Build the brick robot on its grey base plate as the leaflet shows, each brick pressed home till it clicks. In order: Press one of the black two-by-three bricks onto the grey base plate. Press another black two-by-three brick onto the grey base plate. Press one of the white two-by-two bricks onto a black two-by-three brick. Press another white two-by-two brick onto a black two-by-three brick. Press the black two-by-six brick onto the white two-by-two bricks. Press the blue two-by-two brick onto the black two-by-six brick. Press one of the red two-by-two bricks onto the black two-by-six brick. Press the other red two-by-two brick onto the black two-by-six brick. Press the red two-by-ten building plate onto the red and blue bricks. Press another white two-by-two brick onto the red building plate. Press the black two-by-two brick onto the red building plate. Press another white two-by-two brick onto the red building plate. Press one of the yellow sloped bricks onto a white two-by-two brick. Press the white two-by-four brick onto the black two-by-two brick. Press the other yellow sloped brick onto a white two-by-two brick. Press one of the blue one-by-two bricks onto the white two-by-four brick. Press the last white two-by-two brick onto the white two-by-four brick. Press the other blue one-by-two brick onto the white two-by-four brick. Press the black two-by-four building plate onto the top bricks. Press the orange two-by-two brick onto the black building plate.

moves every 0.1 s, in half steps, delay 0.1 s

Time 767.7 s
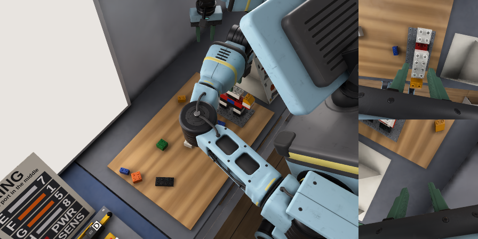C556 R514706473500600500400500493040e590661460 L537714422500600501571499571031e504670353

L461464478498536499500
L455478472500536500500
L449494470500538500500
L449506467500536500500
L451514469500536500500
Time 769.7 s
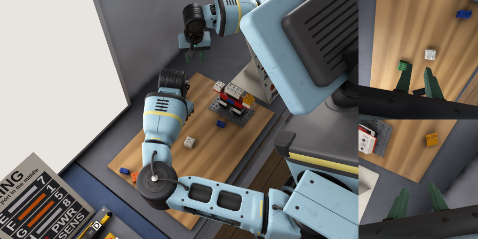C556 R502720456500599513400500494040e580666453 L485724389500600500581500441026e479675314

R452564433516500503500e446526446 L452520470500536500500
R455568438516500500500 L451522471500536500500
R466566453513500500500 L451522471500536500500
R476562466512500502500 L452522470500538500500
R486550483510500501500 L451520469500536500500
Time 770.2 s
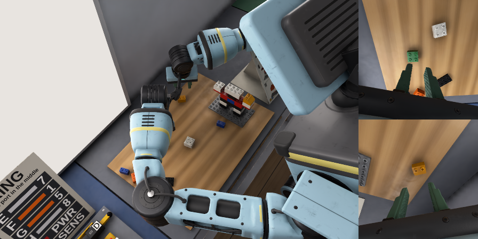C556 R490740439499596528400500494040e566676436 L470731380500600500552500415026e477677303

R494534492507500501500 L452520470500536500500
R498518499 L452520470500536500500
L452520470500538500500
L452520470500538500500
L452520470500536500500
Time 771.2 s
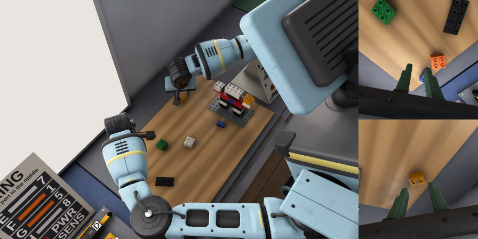C556 R489745438498595531400500494040e565679434 L445741364500600500488500401026e476680295

L466514479500526500500
L475510484500520500500
L484508491500514500500
L491504495
hold
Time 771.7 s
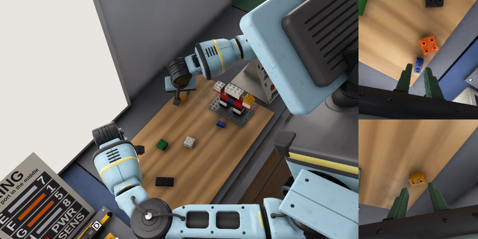C556 R489745438498595531400500494040e565679434 L437745359501600500469500405026e476681294

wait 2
R498508499 L500508500
R500518497500498500500 L500518500
R501524498 L500524500
R500524500 L500524500
R500520500 L501520498
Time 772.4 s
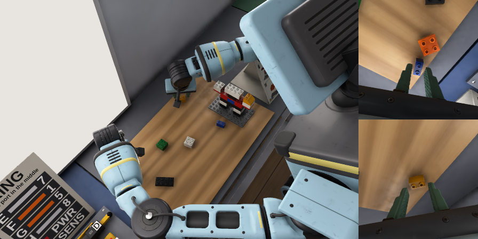C556 R489749438498595531400500493040e565681432 L437748359500600500469500405026e477683294

R500514500 L500514500
hold
hold
R500500500
hold
R500500500500500500460 L500500500499500502474
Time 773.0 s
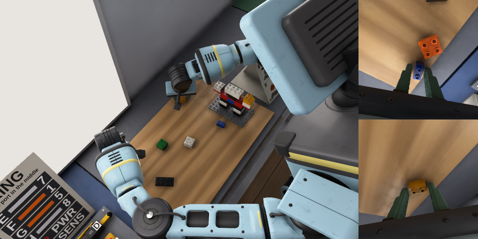C556 R489751438498595531400500493040e565682432 L437751359500600500469500405026e477684294

hold
L500500500500500500500
hold
hold
hold
R500486500
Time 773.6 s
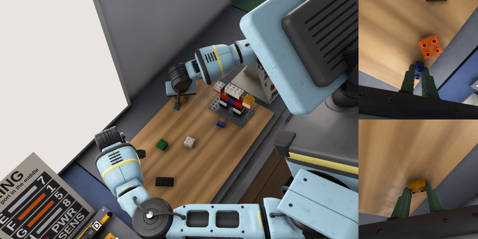C556 R489751438498595531400500493030e565682432 L437751359500600500469500405015e477684294

R503470500
R508454499500490500500
R515444497500480500500e522460542
R528438495498474499500e534454553
R541436495498468499500e543454560
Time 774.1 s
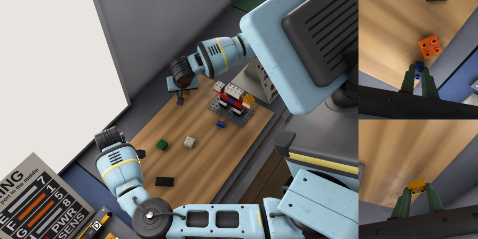C556 R492740437494595531401500483030e570674441 L437751359500600500469500405015e477684294

R549442495500464500500
R557446491498464499500
R560448491498464499500
R563450491498464499500
R566454490500464500500
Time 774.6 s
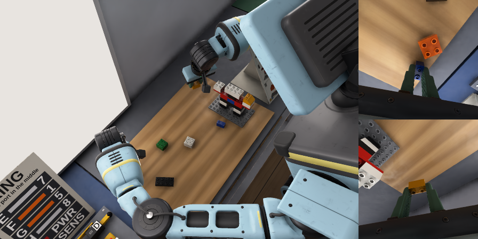C556 R507725435484595527413500451030e585664457 L437751359500600500469500405015e477684294

R566462490500466500500
R566472490500466497500
R562486492500470497500e555488528
R542504494498478499500e541494519 Le500492500
R524518497498484499500
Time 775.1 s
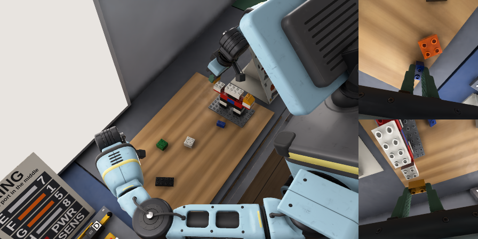C556 R523717433478595522430500429030e599660465 L437751359500600500469500405015e477684294

R510520498500490500500
R503516500500494500500
R500506500500496500500
hold
hold
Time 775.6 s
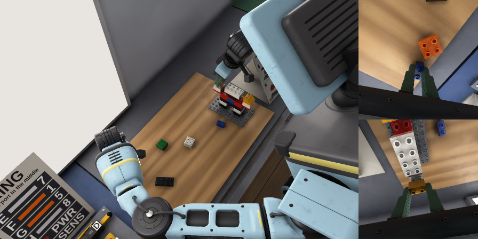C556 R526721433476595519437500422030e602662467 L437751359500600500469500405015e477683295

R501504498
R501508498501498498500
R503512500
R500510500
R500508500
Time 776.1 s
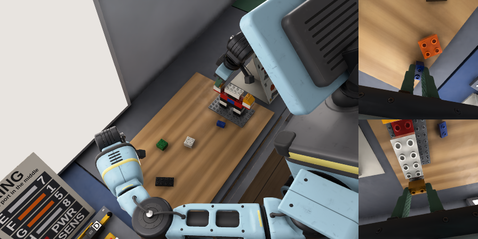C556 R527722433476595520438501421030e602663467 L437751359500600500469500405015e477683295

R500508500
R500512500
R499516502
R499520502
R499520502
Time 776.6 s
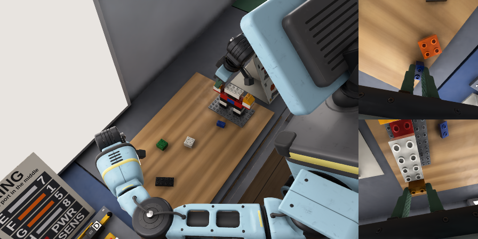C556 R526724433476595520438501422030e602664467 L437751359500600500469500405015e477683295

R499520502
hold
R500508500
R502498501
R500496500
R500496500
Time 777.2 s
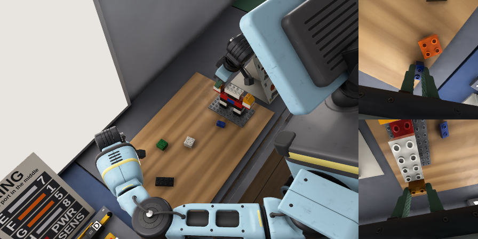C556 R526724433476595520438501422030e602664467 L437751359500600500469500405015e477683295

hold
hold
R500500500
R500502500500500500510
hold
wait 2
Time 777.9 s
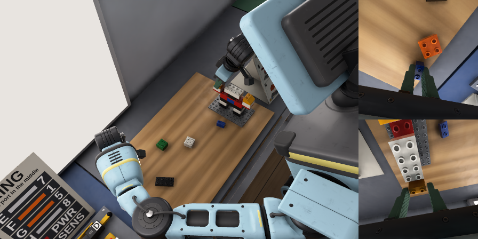C556 R526724433476595520438501422040e602664467 L437751359500600500469500405015e477683295

R500498500 L500498500
R500488500 L500486500
R500472500498500499500 L500470500500498500500
R500454506497498497500 L502448501500492500500
R500440513497496495500 L505430504500486500500
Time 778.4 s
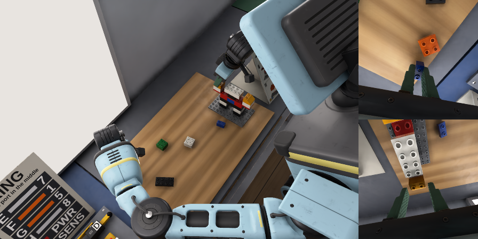C556 R526720433477595519438501421040e602663467 L437746359500600500470500405015e477682294

R498432530494494492500 L517418511500480500500
R494432550491492489500e514466502 L527412520500476500500e498482499
R491450569492490488500 L544424532498474499500e499468507
R491468582492490488500 L560442543498474499500
R489486587492492488500 L574458552500474500500
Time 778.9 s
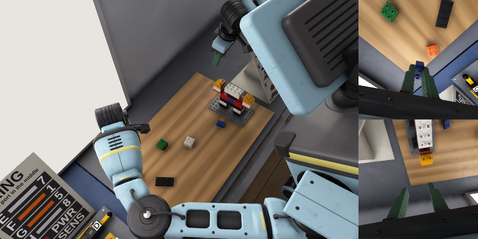C556 R525704446485598511444501417040e605655467 L445725365500600500491500400015e476674293

R489498590493492489500 L581476556501474498500
R487504589493490489500 L580486557501474498500
R489506590493490489500 L584490558500474500500
R491510582493492489500 L583492557500474500500
R493512573495494490500 L583492557500474500500
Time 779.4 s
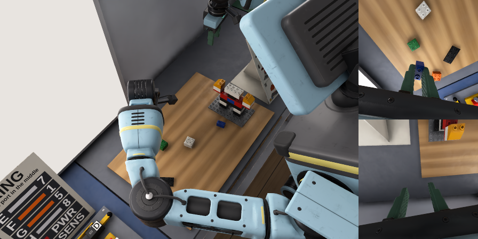C556 R521703470495600502452499412040e602657466 L468719380499600500516500401015e476671303

R494514553498494493500 L583492557500474500500
R496514533501496496500 L583492557500474500500e516492558
R498510514 L583492557501474498500e519490561
L583492557501474498500
R500500500500500500500 L584492558500474500500
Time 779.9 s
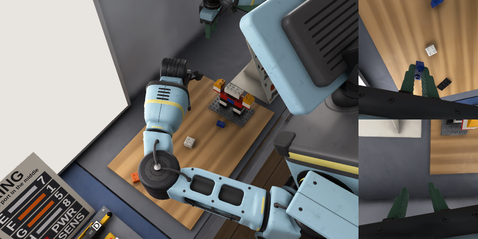C556 R520706481500600500455500411040e595659463 L490717396500600500540500408015e480669318

L583492557500474500500
L583492557500474500500
L583492557500474500500
L583492557502474501500
L583492557503474500500
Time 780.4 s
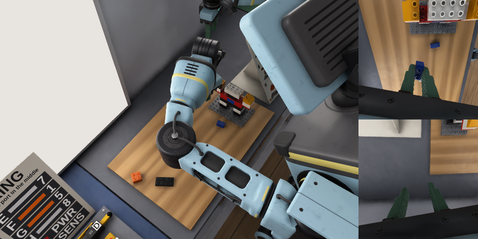C556 R520706481500600500455500411040e595659463 L516714414500600500564500423015e493668341

L577494555501476498500
L569498548500478500500
L554502538502484501500
L536506525502490501500
L520508514500492500500
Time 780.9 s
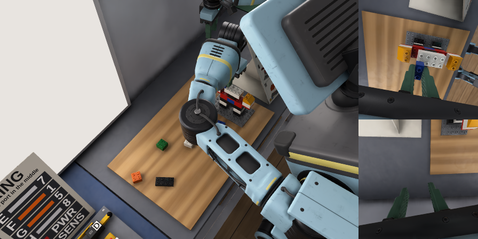C556 R520706481500600500455500411040e595659463 L532714425500600500576500435015e504667353

L512510508
L505506504500498500500
hold
hold
L498504499501500498500
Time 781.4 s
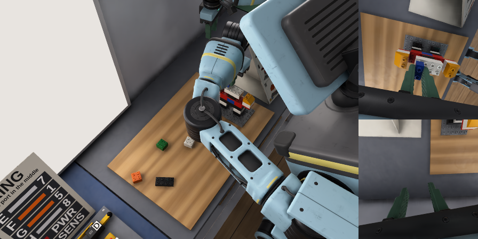C556 R520706481500600500455500411040e595659463 L534716427500600500578500437015e507668355

L497506500
L497508500
L499510502
L500510500
L500508500
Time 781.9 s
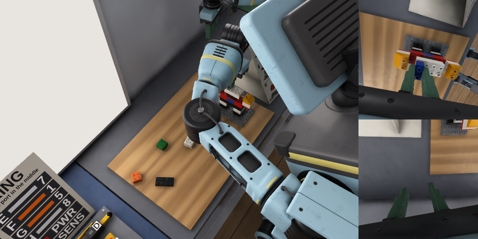C556 R520706481500600500455500411040e595659463 L534718427501600500578500437015e506669355

L500508500
L500512500
L500514500
R499502502 L500514500
hold
hold
